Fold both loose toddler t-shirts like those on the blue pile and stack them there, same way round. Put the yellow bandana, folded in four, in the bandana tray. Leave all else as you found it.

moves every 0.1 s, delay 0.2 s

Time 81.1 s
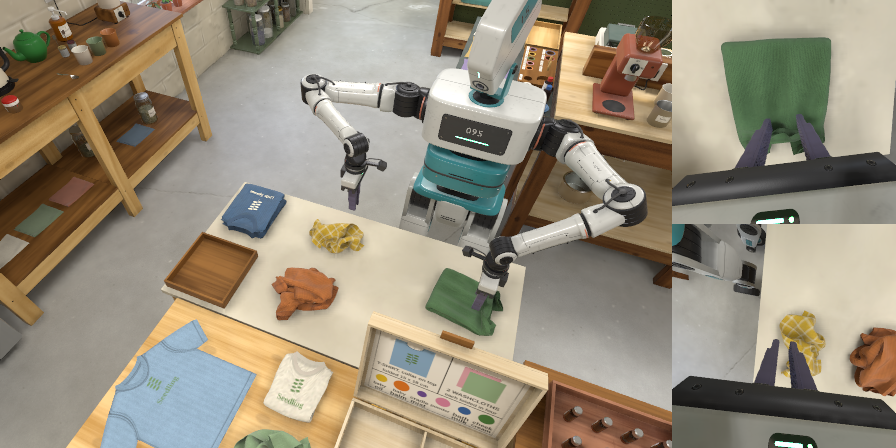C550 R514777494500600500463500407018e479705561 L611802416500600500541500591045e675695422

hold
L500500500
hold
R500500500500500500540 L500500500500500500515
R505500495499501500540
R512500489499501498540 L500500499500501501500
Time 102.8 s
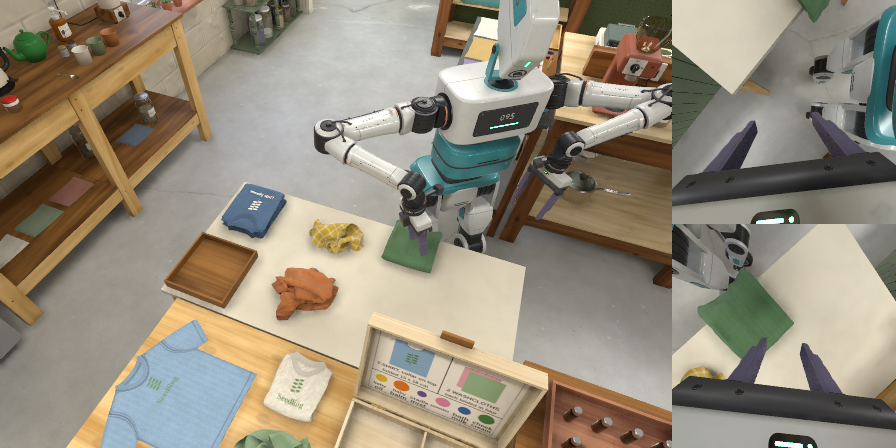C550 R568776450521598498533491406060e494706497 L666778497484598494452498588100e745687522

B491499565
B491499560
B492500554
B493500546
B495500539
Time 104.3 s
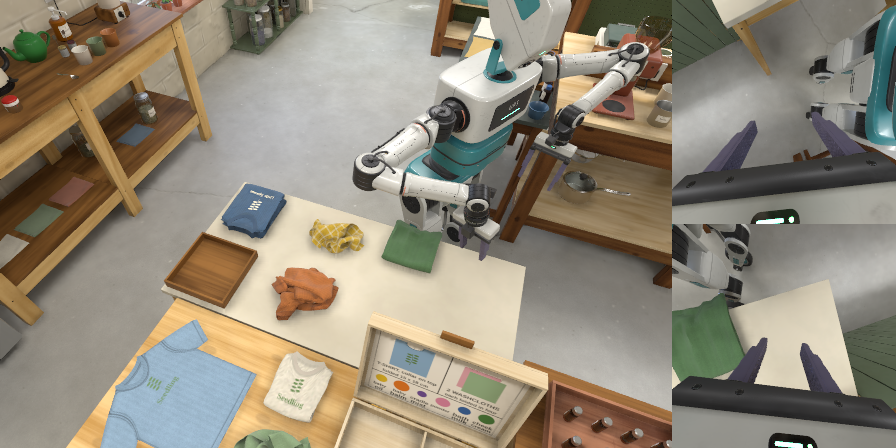C550 R606776446520598506565491425060e520706463 L680778526487599488423498564100e744687578

L500500500500501500500 B492500446
B491501439
B490501433
B489501429
R499500501 L499500500 B489500425
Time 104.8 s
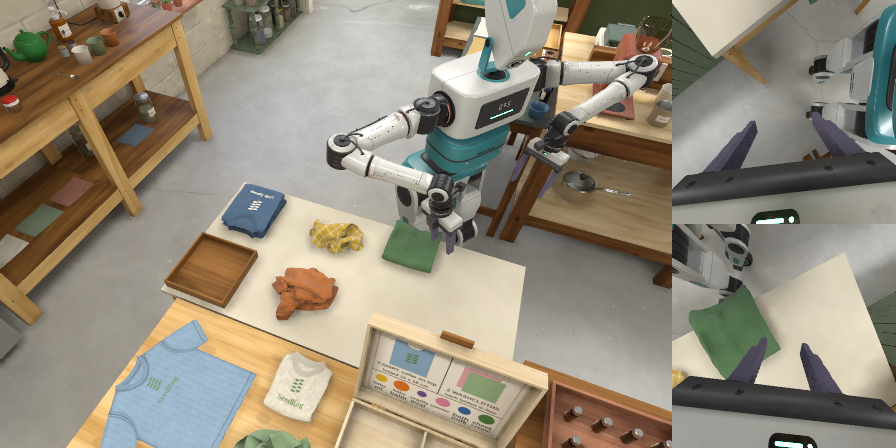C550 R584776452521598502552491415060e500706486 L671778519486599491435498576100e742687557

B489501422
B488501420
B488501419
B488501420
B488501421
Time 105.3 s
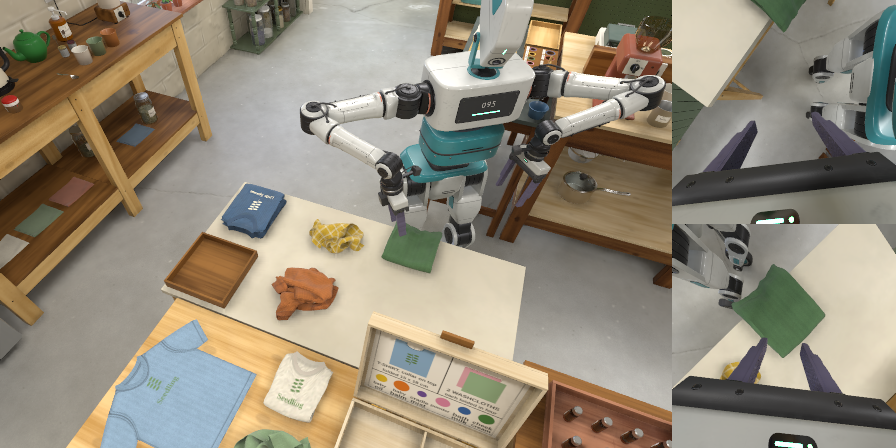C550 R547776473521598496523491403060e479706528 L650778509483599496462498592100e731687526

B488501423
B489501427
B490500431
B491500436
B492500442
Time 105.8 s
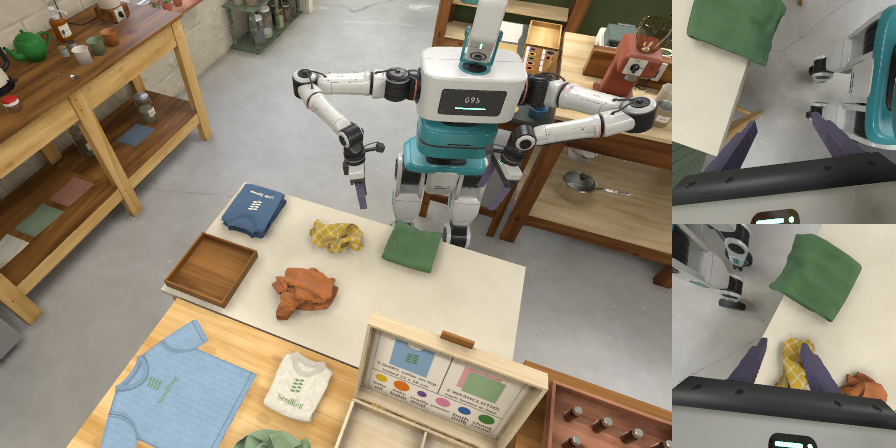C550 R521776503519598490494491401060e472706575 L630778507483599501491498600100e712687499

B492501450
R500500499 B493501457
B495500465
R501500499 B496500474
L500500499 B497500483
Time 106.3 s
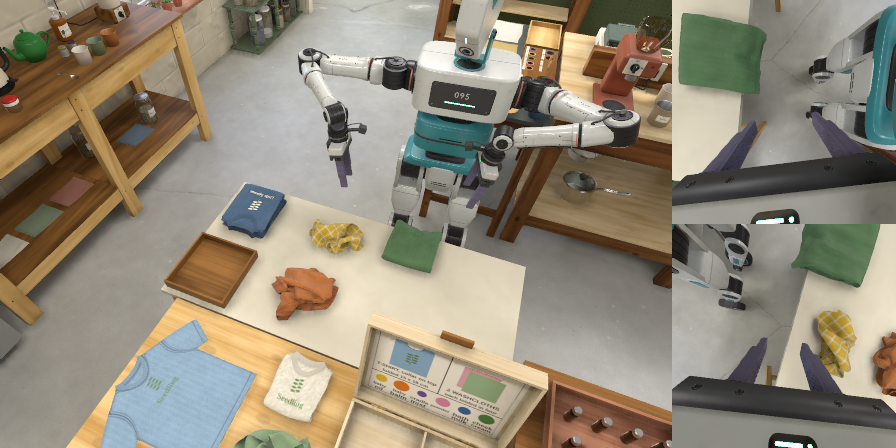C550 R507776528516598486473491404060e475706609 L615778509483599504512498599100e693687484

R501500499 B499500492
L501500500
hold
hold
hold
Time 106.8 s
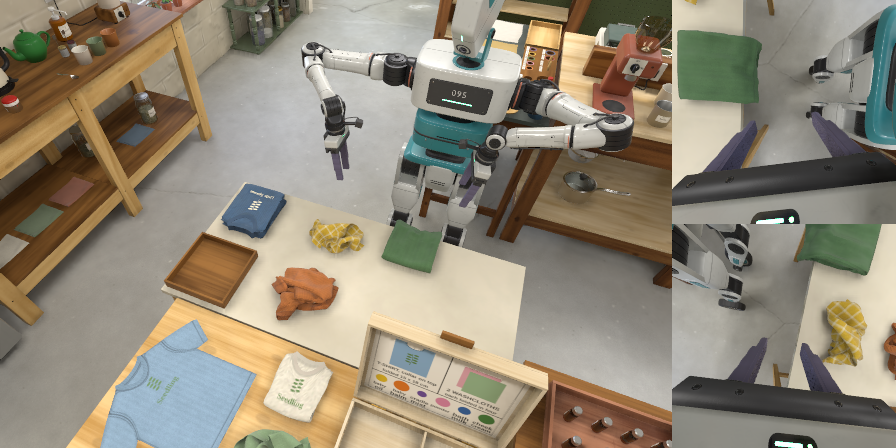C550 R505776534515598485468491406060e477706617 L611778510484599505517498598100e688687480

R505500498499500498525 L497500496500501503497
R511500495498500495500 L494500490500503506496
R517500493496500493500 L492500485500505509500
R521501490495500491500 L490500482499506511500
R523501489495500490500 L489499481499506513497
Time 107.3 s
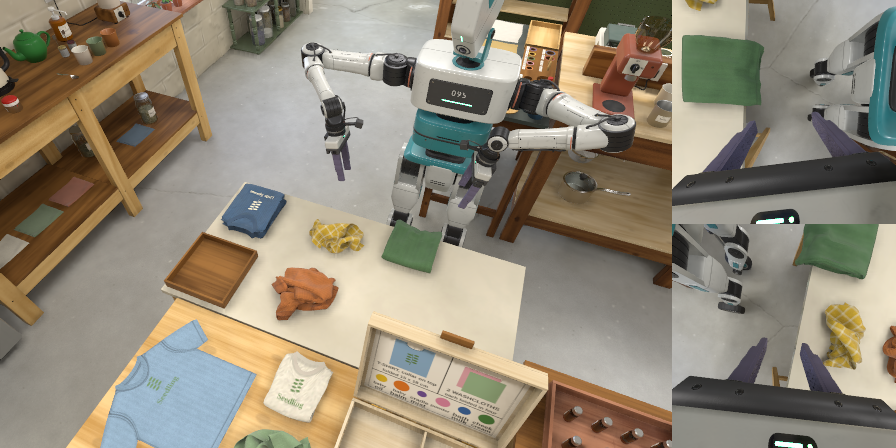C550 R506776533517597484468491406060e477706617 L610778509481598505519498598100e691688481

R523501488495500490500 L490500482499506513500
R523502489494500489500 L491500483499506513497
R523502489494500489500 L491500485499506513500
R523501488495500490500 L492499488499506513497
R524501487494500490500 L493500489498506512500
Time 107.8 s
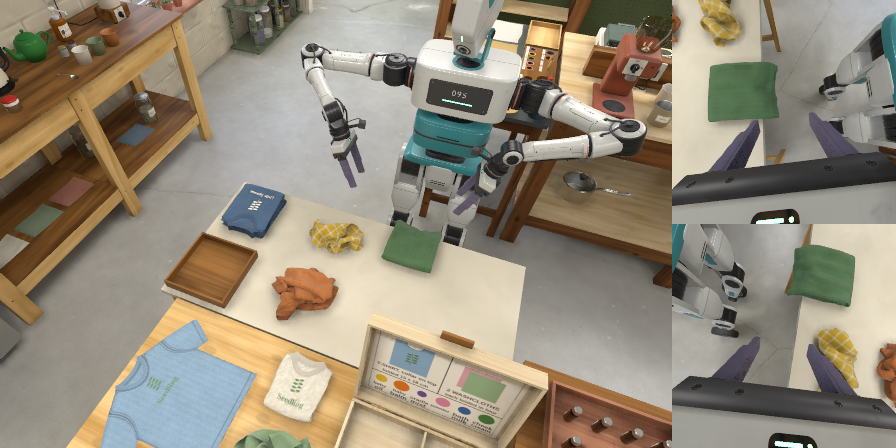C550 R518777528534591476466488407085e477706616 L605778499461592507529505595090e704696486

R523502486492500492500 L494500490496505512500
R523503486490499495500 L495501491495504512500
R525503484488498497500 L496502492493503511500
R526503481486497498500 L496503492491502511500e511506509
R526504480486497499500 L496504492491502511500
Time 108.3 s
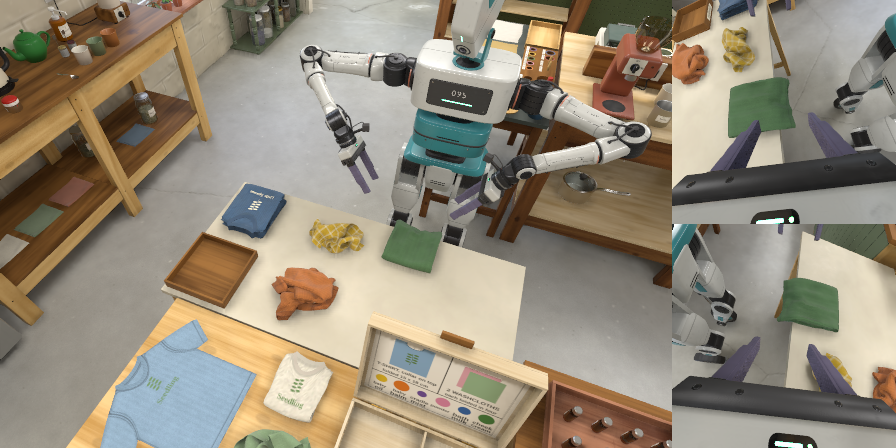C550 R532778520549579464464481409085e476708614 L601778492439579508537519591087e713702492

R525504480486498499500 L497504492491503511500
R524504481486498499500 L498505493491503510500
R522505483486497498500 L498506494491502510500
R517505486486497498500e499507487 L498506495491502511500
R512506490486498499500 L499506496491502511500
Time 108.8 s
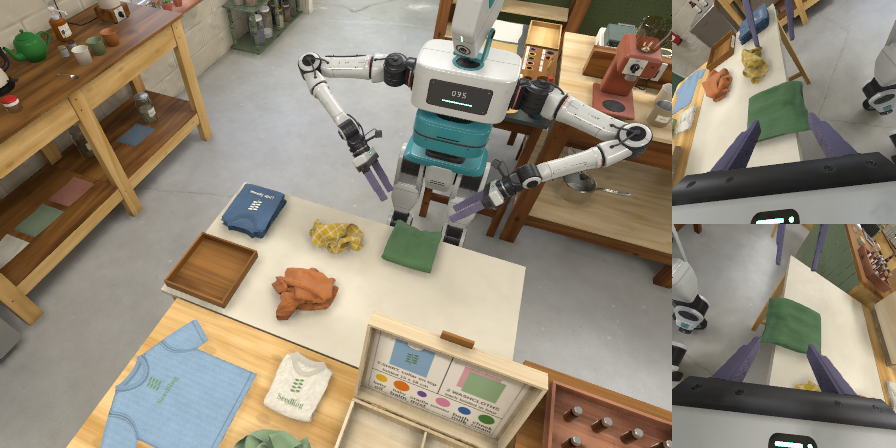C550 R546781510553566447468459415085e475712607 L599780488425566499536542584087e719707497

R506507494486499501500 L500507498491502509500
R502508498487499502500 L501508500490502507500
R501507501490499503500 L501508501490501505500
R501507503492500503500 L502507502492500504500
R501507503493500503500 L503507503493499503500
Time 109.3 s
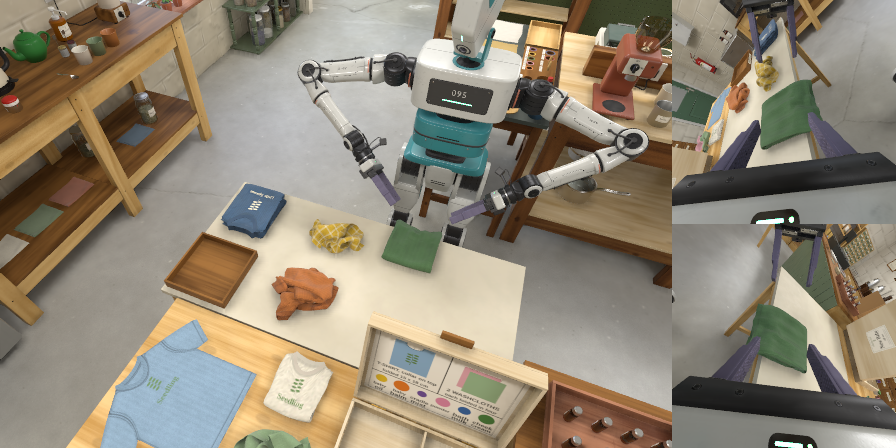C550 R552784505556550434471438427085e475717604 L599784487414551492530562573087e722715502

R500507504493500503500 L503507503493499503500
R500508504492500503500 L503508504493500503500
R501509505493500503500 L503508504493500503500
R500509505493501503500 L503508504493500503500
R501510506491501504500 L503510505492500504500
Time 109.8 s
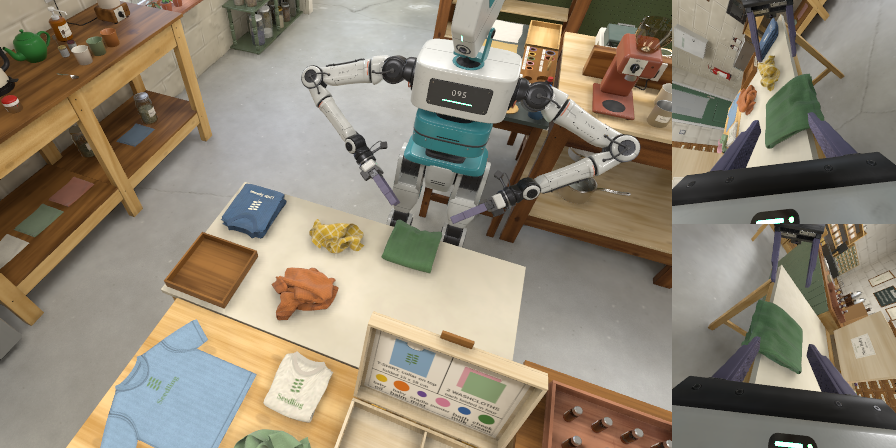C550 R553788507554543428475426437085e478726611 L600788488411543485525574563087e727727512

R501512508490500505500 L503512506490500504500
R501513508489500505500 L504513507488499505500
R501514507488500505500 L504514506488499505500
R502514506487500505500 L504515506488499505500
R502515506487501505500 L503515506487500505500
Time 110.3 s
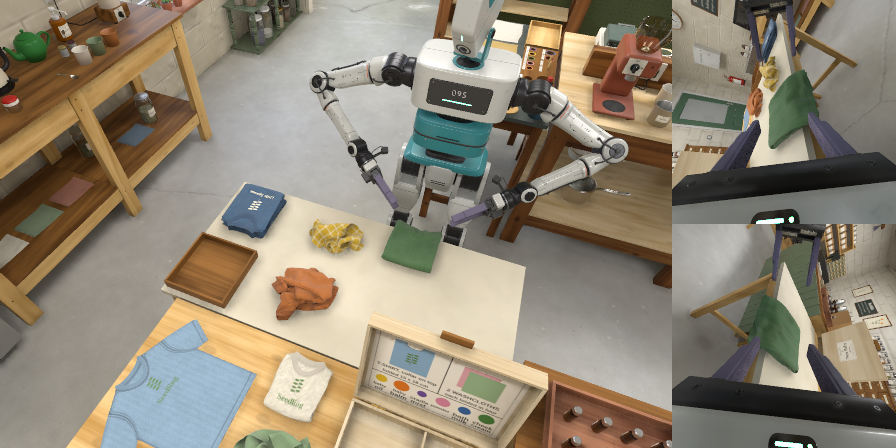C550 R553794510551534421481415451085e486737622 L601793491408533478519585548087e729739526

R502515506487501505500 L502516506487500505500
R502515505487500505500e514517504 L502515506487500505500
R502515505487500505500e510515498 L502515506487500505500
R502515504487500506500e510516496 L502515505487500506500
R503514504489500505500e510515496 L501513505489500505500
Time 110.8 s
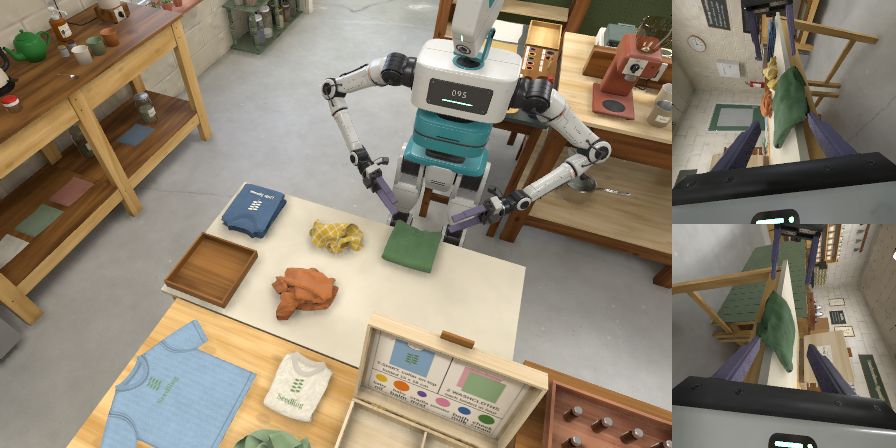C550 R554802514548518414489404474085e496748629 L603802494406518472511596526087e726750539

R502510503491500504500e508511495 L501510503491500503500
R501506502494500502500e505507496 L501507502494500502500
R501503501498500501500e502503498
hold
hold
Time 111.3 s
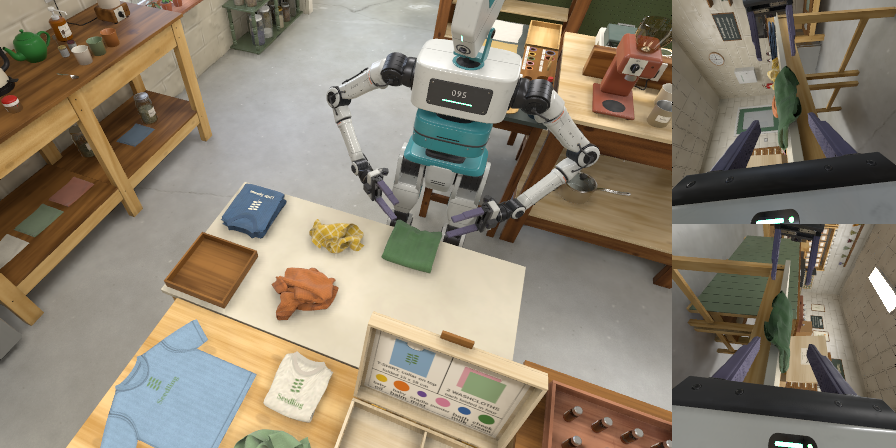C550 R555808516547505412497400493085e501755627 L604807496405505469503600507087e721757542

hold
R502501496500500500515 L495501498500500500513
R504502491e500505492 L490502497e494505493
R507502486e499507487 L485503495e492507489
R509503482e500509485 L482503494e489508488
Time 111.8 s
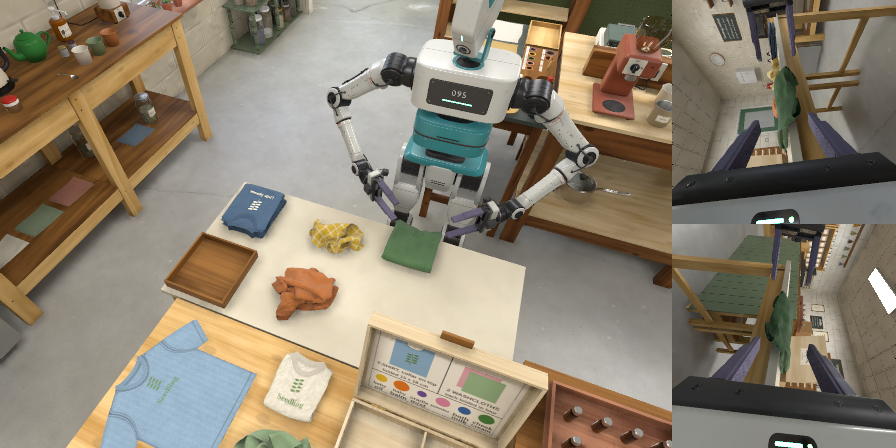C550 R556808516547505412498400494085e501756626 L604808496405505469503600506087e720758541

R510503481e501509483 L480502494e488509488
R509502481e500508483 L480502494e488508488
R509501482e500508483 L480501493e487508488
R509500482e500507484 L480500493e488507488
R508499485e501505487 L484500495e490505491
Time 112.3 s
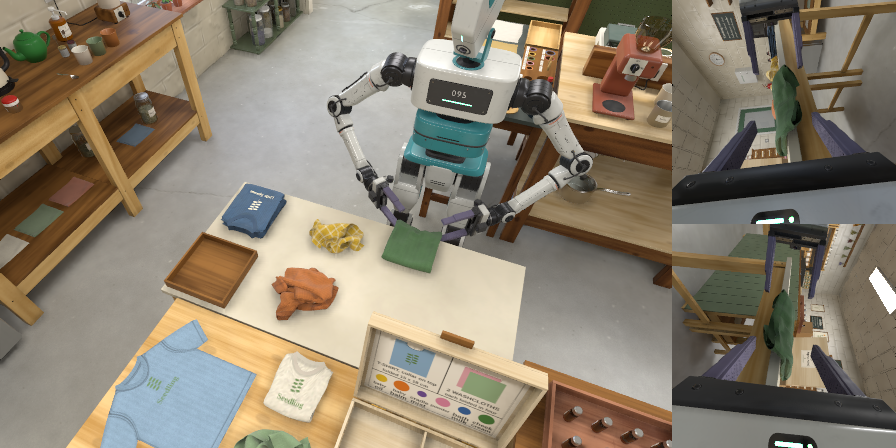C550 R561810506547504412497400494100e501760618 L593809493405504469502600506100e714762535

R506499490e501503491 L489500497e493503494
R503500495e500501495 L495500499e497501496
hold
L500500500
hold
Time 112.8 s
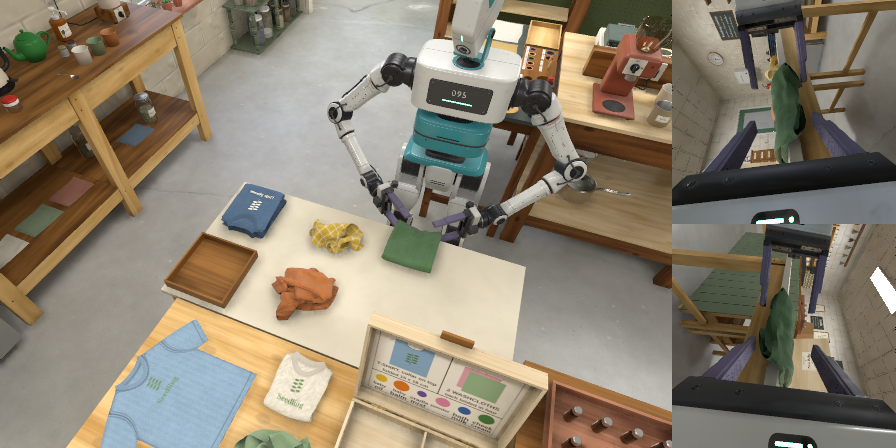C550 R564809499547504412498400494100e502763612 L586809491405504469503600506100e710765531

R500500501500500500497 L500499500500500500497
L500499500500500500496
R500500500 L500500500
L500500500500500500497
R500500500500500500497
L500500500500500500497
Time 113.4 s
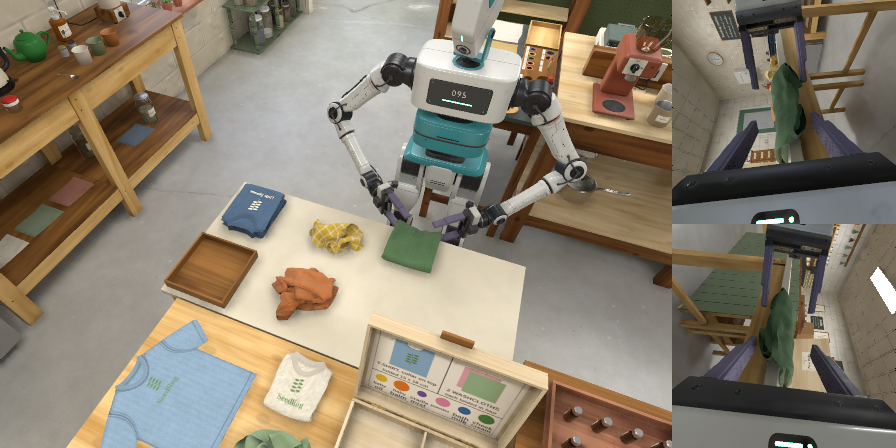C550 R564809499547504412498400494097e502763612 L586809491405505469503600506093e710765531

R500500500500500500497
L500500500500500500497
R500500500500500500497
L500500500500500500497
R500500500500500500497
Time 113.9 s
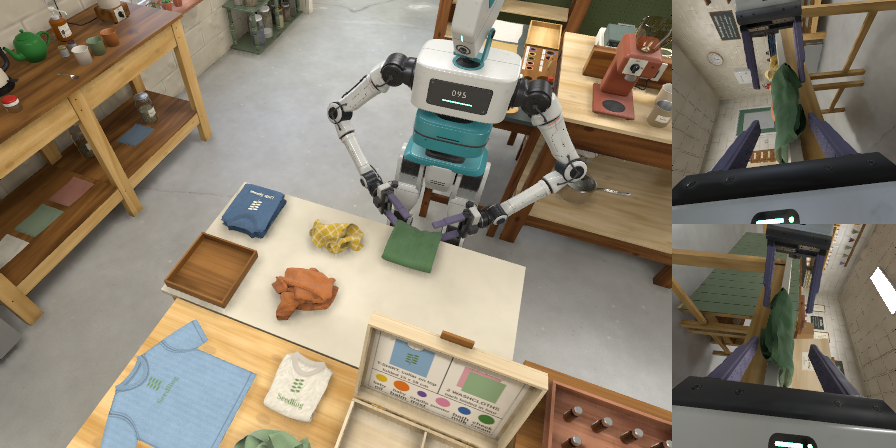C550 R564809499547504412498400494091e502763612 L586809491405505469503600506087e710765531

L500500500500500500497
R500500500500500500497
L500500500500500500497
R500500500500500500497
L500500500500500500497
